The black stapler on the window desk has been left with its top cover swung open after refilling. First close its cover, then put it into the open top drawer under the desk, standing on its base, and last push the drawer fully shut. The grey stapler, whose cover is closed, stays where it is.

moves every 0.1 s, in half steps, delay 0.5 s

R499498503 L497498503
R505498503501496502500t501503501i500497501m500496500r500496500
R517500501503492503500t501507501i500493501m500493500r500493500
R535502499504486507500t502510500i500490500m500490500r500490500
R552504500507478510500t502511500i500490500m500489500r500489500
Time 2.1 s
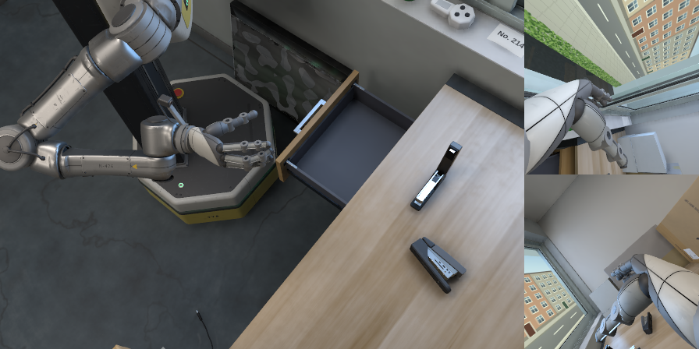C565 R471763396595499530528466410104t509490633i525612635m507613635r489613631e332781405 L547742534550500413418467453104t509510633i525388635m506387635r489387631e476819563

R574506502509468516500t502509499i500491499m500489500r500489500
R591510503508460520500t501509500i500491500m500489500r500489500
R604512505505456522500t502510500i500490500m500489500r500489500
R611514507503452522500t502510500i500490500m500489500r500490500
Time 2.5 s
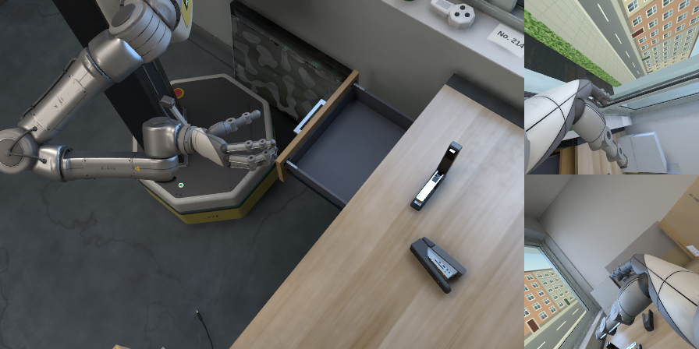C565 R474764396594500534532468411096t509495634i525607636m507608635r489608631e334780402 L546742534550500413418467453104t509510633i525388635m506387635r489387631e476819563

R612516511498450521500t501504500i500496500m500495500r500495500e651562434
R614518515495450523500t501504500i500496500m500496500r500496500e661534437
R618520522488452523500t500500501i500499500m500499500e669504439
R623524526481454521500t500511499i500493499m500496499e676482445
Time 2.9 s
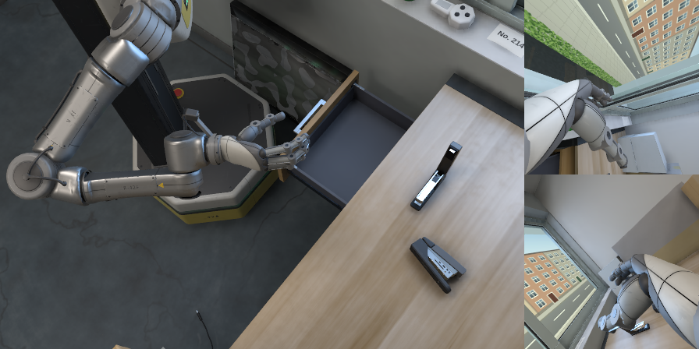C565 R491766398582509556557478421071t511507634i525595636m506594635r489594631e348778384 L546742534550500413418467453104t509510633i525388635m506387635r489387631e476819563

R624532528475458520500t500501500i500499500m500499500
R625536530469466522500t500505500i500497500m500498500
R621542531462476525500t499497500i500501500m500501500
R616548531453488525500m500501500
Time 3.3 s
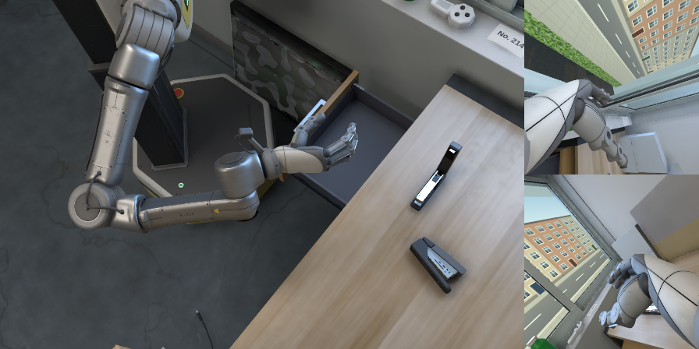C565 R514771401554520582584489447056t513514634i525587636m506586635r489586631e379790370 L547742534550500413418467453104t509510633i525388635m506387635r489387631e477819563

R604550526450500526500i500501500
R592550520450510526500t500499500
R578548515450516526500
R569546512450520526500
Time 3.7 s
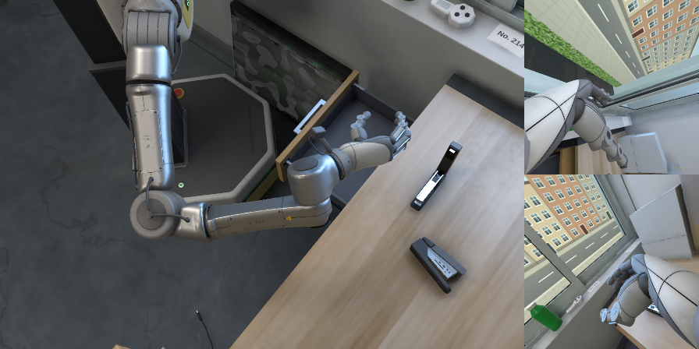C565 R540779407524541588597496476049t513519634i525584635m506584635r489585631e416785361 L547742534550500413418466453104t509510633i525388635m506387635r489387631e477819563

R564544509451522526500
R557544509451524526500
R551542509451524524500 L498498501
R547540510451524524500
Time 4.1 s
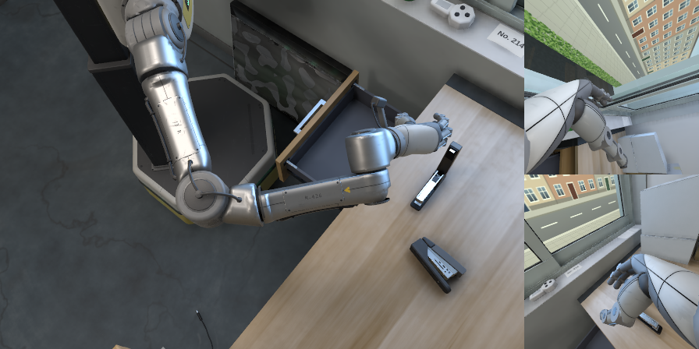C565 R560792412512571569597508476051t513517634i525585635m506585635r489585631e443766361 L547742534550500413418466453104t509510633i525388635m506387635r489387631e477819563

R541540510451522524500
R537538511450520522500
R531536513450518520500
R526534515450518520500
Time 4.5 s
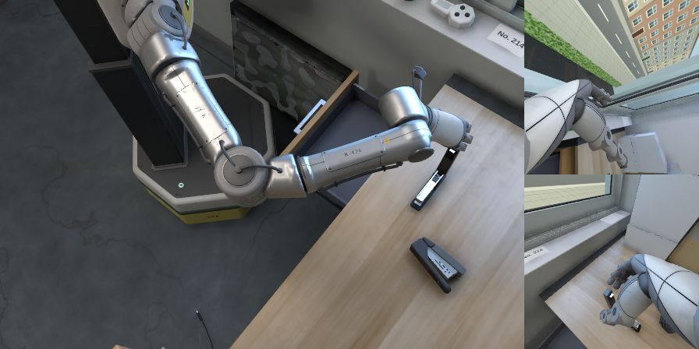C565 R573802412504591541589515458052t513517634i525585635m506585635r489585631e464758368 L547742534550500413418466453104t509510633i525388635m506387635r489387631e477819563

R519528515453514517500
R515522514460510513500
R510516512469506508500
R505512509478504505500 L496498501
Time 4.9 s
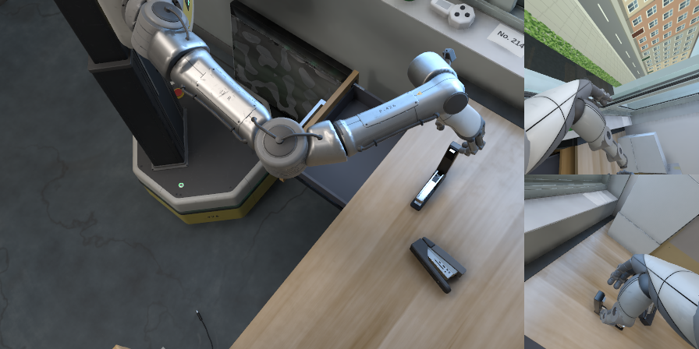C565 R581811411492599509579512440052t513517634i525585635m506585635r489585631e483756382 L547742534550500413418466453104t509510633i525388635m506387635r489387631e477819563

R500506506487502504500
hold
hold
hold
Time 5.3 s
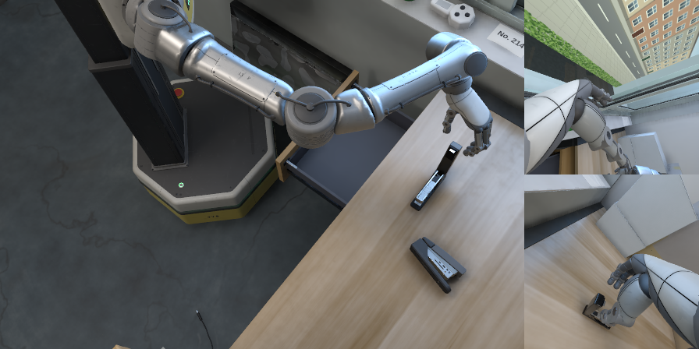C565 R585817412480596481572501430052t513517634i525585635m506585635r489585631e498756397 L547742534550500413418466453104t509510633i525388635m506387635r489387631e477819563

hold
R497498505
R495496506
L497498503
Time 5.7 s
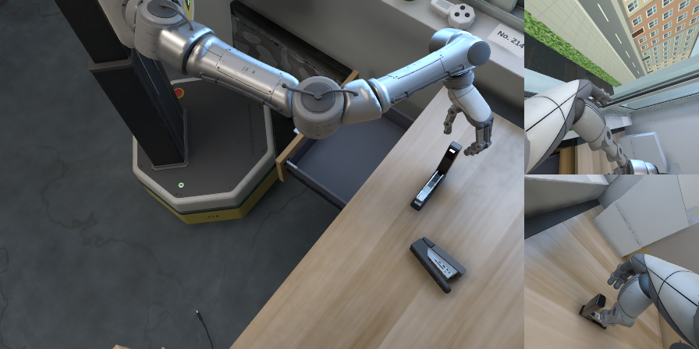C565 R586818412477594474571498429052t513517634i525585635m506585635r489585631e501756403 L547742534550500413418467453104t509510633i525388635m506387635r489387631e477819563

L497498503
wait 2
R496502501499502498500t501504500i500496500m500496500r500496500
R493510498497504499500t501505500i500495500m500495500r500495500
R488524495497510497500t500501500i500499500m500499500
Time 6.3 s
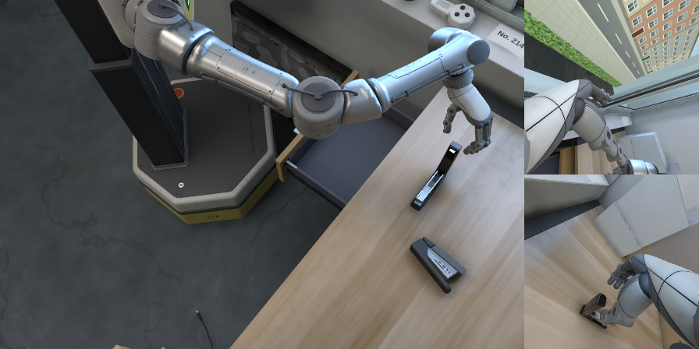C565 R585818413478594474571498430052t513517634i525585635m506585635r489585631e501756403 L547742534550500413418467453104t509510633i525388635m506387635r489387631e477819563

R485538492496516495500t501511498i500495499m500498499
R482546491496518495500t500501500i500499500m500499500
R482548489494518495500t500506500i500496500m500498500
R482540491494516495500t501515497i499490498m500494499
R488526495497512497500t500501500i500499500m500499500
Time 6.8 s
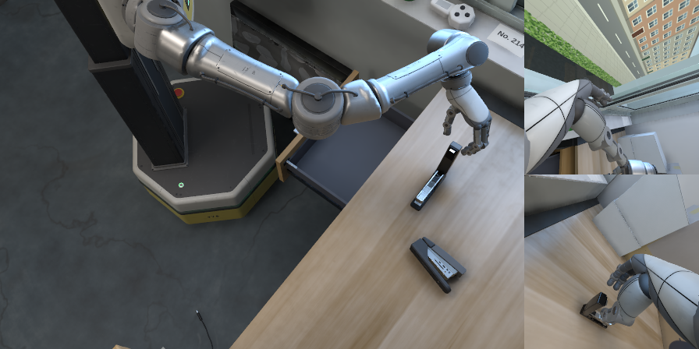C565 R585820412478594474569496428044t514520634i525581635m506581635r489581631e501757403 L547742534550500413418467453104t509510633i525388635m506387635r489387631e477819563

R491512499t499494501i500503501
R494504500499502498500t498488502i501507501m500503501
Rt499493501
R498496501t500498500i500501500
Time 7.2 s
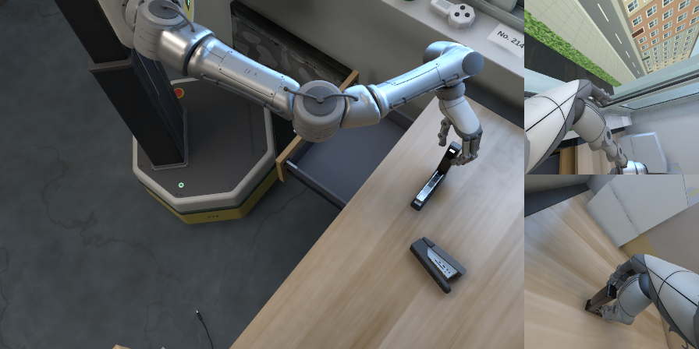C565 R582830410478594474559492420038t514525634i525578635m506580635r489580631e501762404 L547742534550500413418467453104t509510633i525388635m506387635r489387631e477819563

hold
hold
hold
R498494501
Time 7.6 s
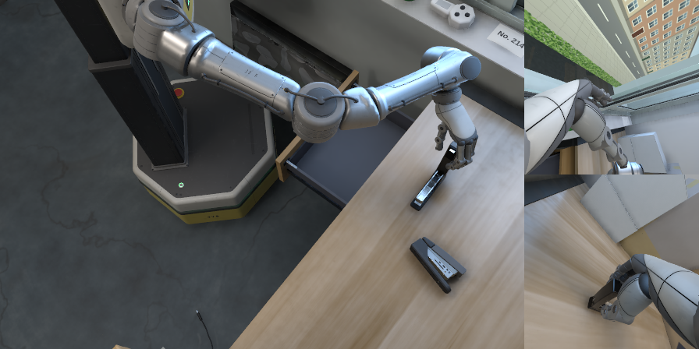C565 R581833409478594474556490418040t514523634i525579635m506579635r489580631e501764404 L547742534550500413418467453104t509510633i525388635m506387635r489387631e477819563

hold
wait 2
Rt501509500i500491500m500506500r500510500
Rt502515500i502492501r500511500
Ri502492501r500510500
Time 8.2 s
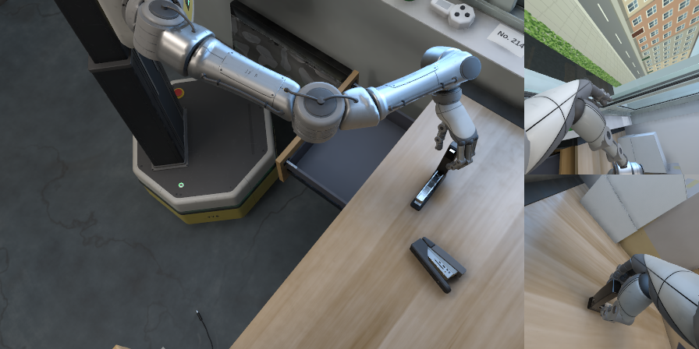C565 R581832409478594474556490418042t514522634i525580635m506580635r489580631e501764404 L547742534550500413418467453104t509510633i525388635m506387635r489387631e477819563

Ri501491500
Rt501506500i499489499
Rt501509499i499487497
Rt503514498i498485496
Rt504519495i497484495
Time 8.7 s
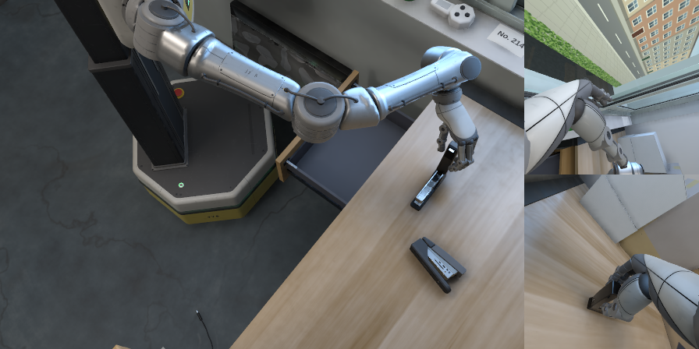C565 R581832409478594474556490418031t515532634i526573636m506585635r489589631e501764404 L547742534550500413418467453104t509510633i525388635m506387635r489387631e477819563

hold
Rt503517495
hold
hold
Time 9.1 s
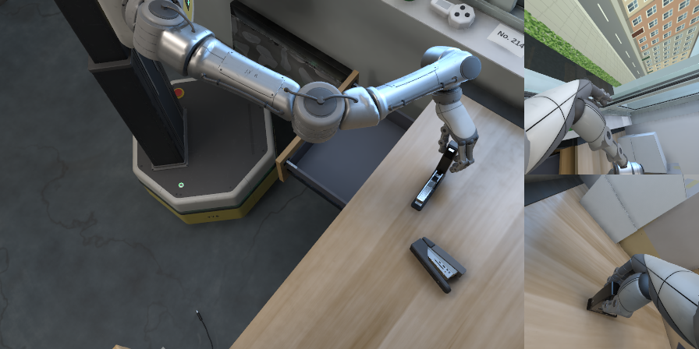C565 R581832409478594474556490418028t515533635i528569637m506586635r489592631e501764404 L546742534550500413418467453104t509510633i525388635m506387635r489387631e477819563

R496498499503500497500
R492496494510500493500
R488494487517500486500
R484492484523500480500
R482490483528500477500
R479492481528500475500
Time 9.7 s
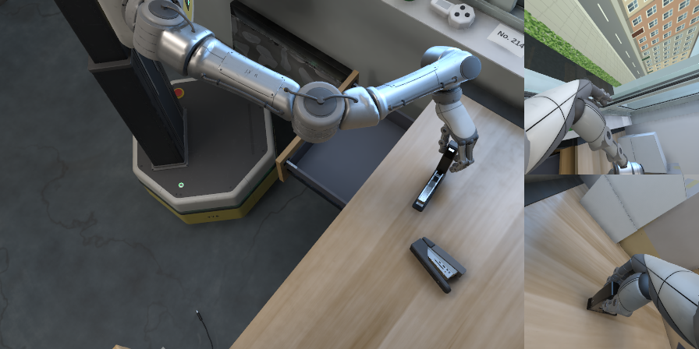C565 R581832409478594474556490418028t516534636i528569637m506586635r489592631e501764404 L547742534550500413418467453104t509510633i525388635m506387635r489387631e477819563

R479494481528500475500
R481496481528500477500
R481498481530500476500
R481502479530500476500
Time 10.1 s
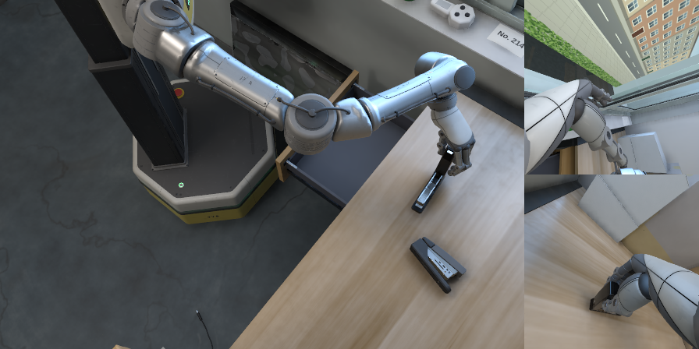C565 R579832407487598484555494417028t516534636i528569637m506586635r489592631e495763396 L547742534549500413418467453104t509510633i525388635m506387635r489387631e477819563

R475504474528500477500
R472508471526500477500
R471516469518500484500
R471524469510500493500
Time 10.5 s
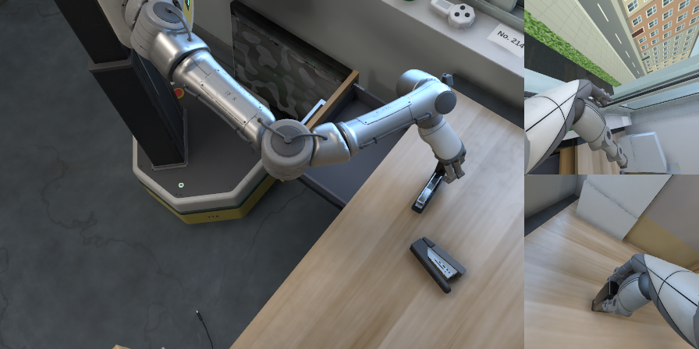C565 R576831403506600507555502416027t516534635i528570637m506586635r489592631e480763380 L546742534549500413418467453104t509510633i525388635m506387635r489387631e477819563

R473532473
R476538476
R482536483
R488528489
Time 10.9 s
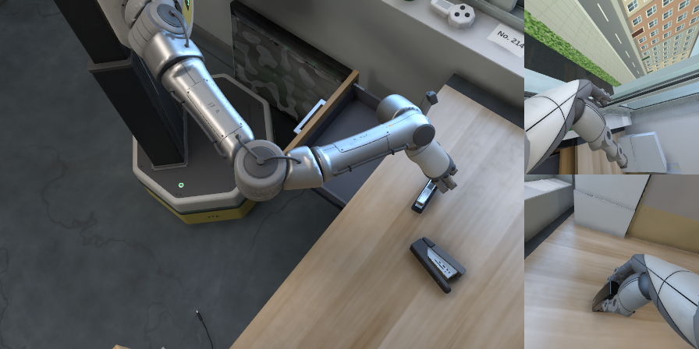C565 R573831399521595524556509417027t516534635i528570637m506586635r489592631e470763372 L546742534549500413418467454104t509510633i525388635m506387635r489387631e477819563

R492522496
R495516497
R496508499
hold
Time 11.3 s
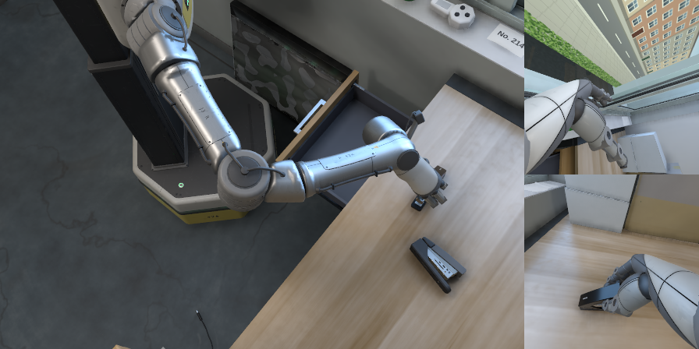C565 R568837393524593529556511418027t516534635i528570637m506586635r489592631e463763368 L546742534550500413418467453104t509510633i525388635m506387635r489387631e477819563

hold
hold
R497484503
R494468506
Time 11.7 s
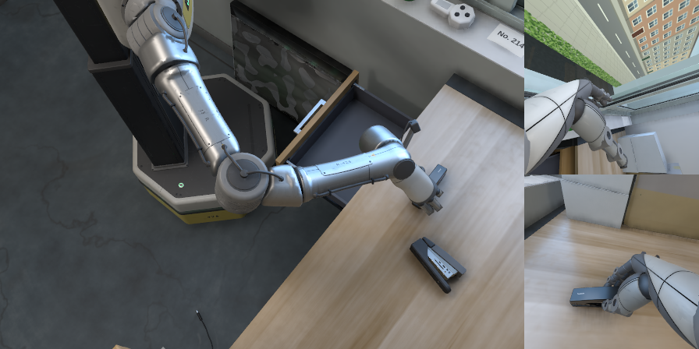C565 R566842391524593529556511418027t516534635i528570637m506586635r489592631e462765368 L547742534550500413418467453104t509510633i525388635m506387635r489387631e477819563

R483450518500502500500
R469444535500504500500
R451456557499508503500
R436476578499510503500
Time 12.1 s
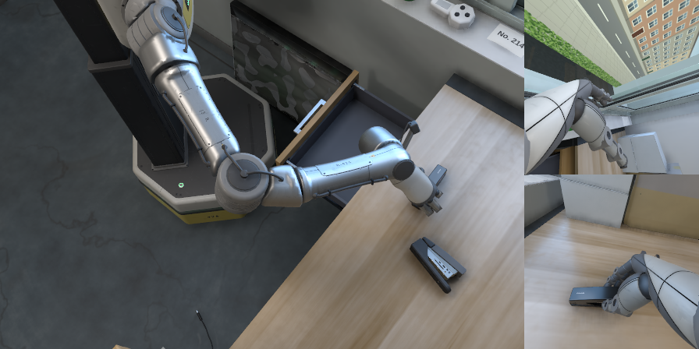C565 R566843391524593529556511418027t516534635i528570637m506586635r489592631e462765368 L547742534550500413418467453104t509510633i525388635m506387635r489387631e477819563

R429492589499512504500
R428498592499514504500
R428498592499514504500
R428498592497514505500
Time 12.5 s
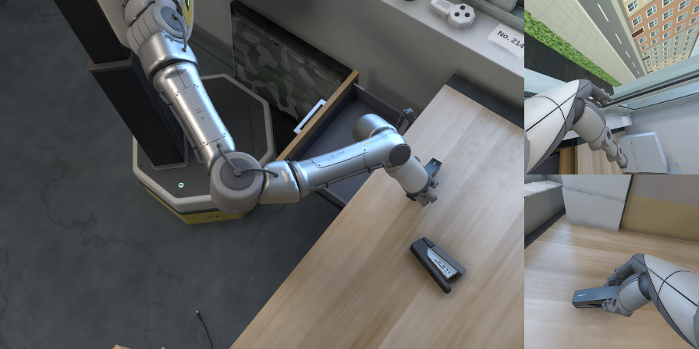C565 R561834396525593528554511417027t516534635i528570637m506586635r489592631e460760366 L547742534550500413418467453104t509510633i525388635m506387635r489387631e477819563

R426504592497514505500
R430514591499514504500
R434534585499516503500
R441556579501516502500
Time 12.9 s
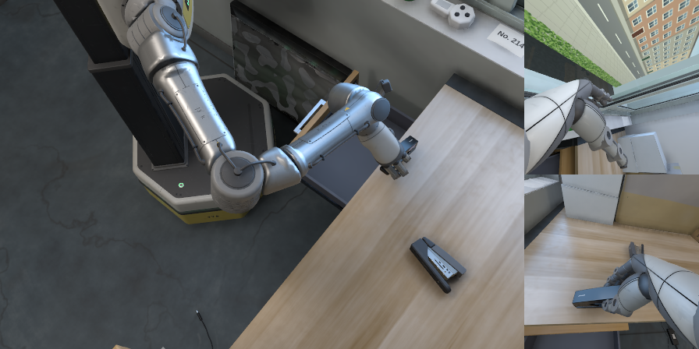C565 R547832414525594525546511412027t516534635i528570637m506586635r489592631e460760366 L547742534550500413418467453104t509510633i525388635m506387635r489387631e477819563

R455580564500516500500
R467596548500516500500e528572548
R478602536501514497500e526552544
R486604528501512497500e524546543
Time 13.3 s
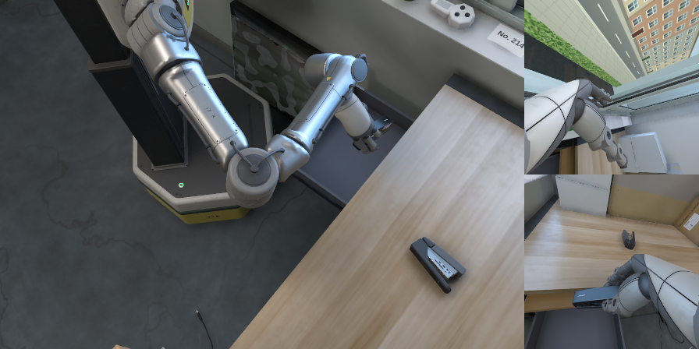C565 R533834431525594521536511407027t516534635i528570637m506586635r489592631e467766371 L547742534550500413418467453104t509510633i525388635m506387635r489387631e477819563

R488606523501512497500e520548544
R488606521501514497500e521546548
R488606523501514496500e525542553
R488606523499514496500e518550557
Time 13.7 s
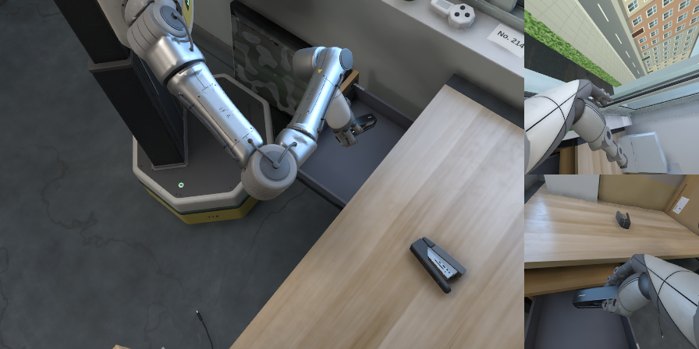C565 R524852443528594518525511404027t516534635i528570637m506586635r489592631e474782381 L547742534550500413418467453104t509510633i525388635m506387635r489387631e477819563

R489602520499512498500e516546558
R488598516501510497500e510544553
R493586511501506497500e514532550
R494574506e509528543
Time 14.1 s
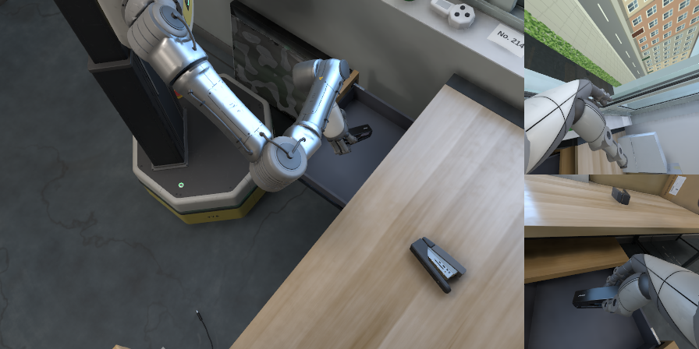C565 R522875448531594516515511402027t516534635i528570637m506586635r489592631e478792390 L547742534550500413418467453104t509510633i525388635m506387635r489387631e477819563

R499552503e505520530
R498534501e507512523
R498514501
hold
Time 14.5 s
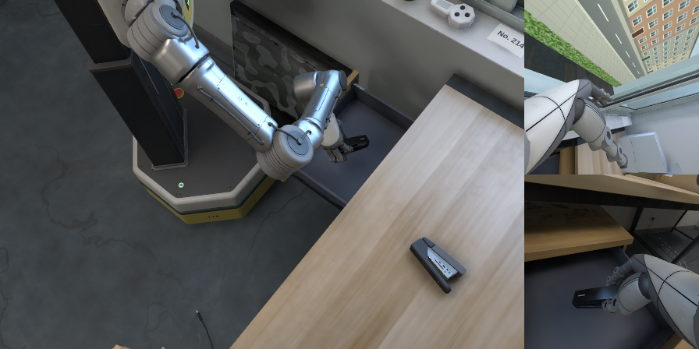C565 R521898452535593513508511401027t516534635i528570637m506586635r489592631e482802401 L547742534550500413418467453104t509510633i525388635m506387635r489387631e477819563

hold
hold
hold
R498498501499502498500
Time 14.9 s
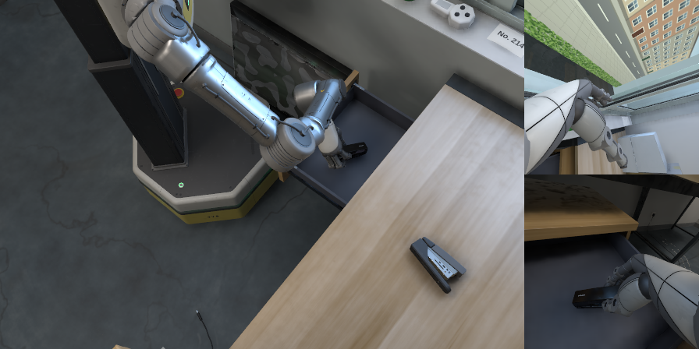C565 R521908452535593513507511401027t516534635i528570637m506586635r489592631e483806408 L547742534550500413418467453104t509510633i525388635m506387635r489387631e477819563

R500498500
hold
hold
hold
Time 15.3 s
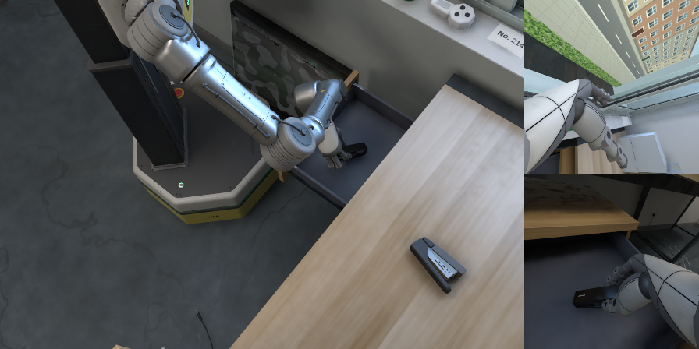C565 R521908452535593513507511401027t516534635i528570637m506586635r489592631e483806408 L547742534550500413418467453104t509510633i525388635m506387635r489387631e477819563

R498500501
R498504501
R498508501
R498510501e508500512
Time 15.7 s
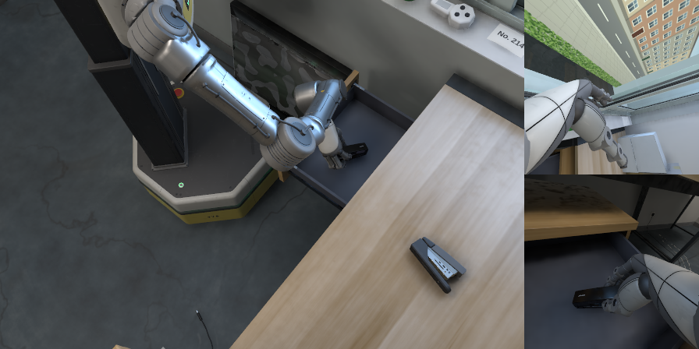C565 R521909452535593513506511401027t516534635i528570637m506586635r489592631e483806409 L547742534550500413418467453104t509510633i525388635m506387635r489387631e477819563

R498510501e513496515
R501508502e513496515
R500508500e508500512
R498508501
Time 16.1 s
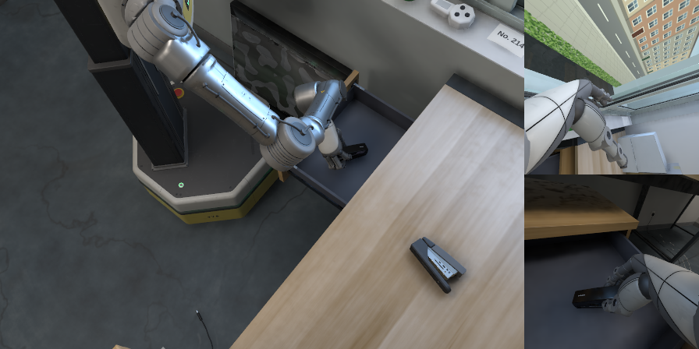C565 R521909452535593513506511401027t516534635i528570637m506586635r489592631e483807409 L547742534550500413418467453104t509510633i525388635m506387635r489387631e477819563

R496510501
R498510501
R498496501
hold
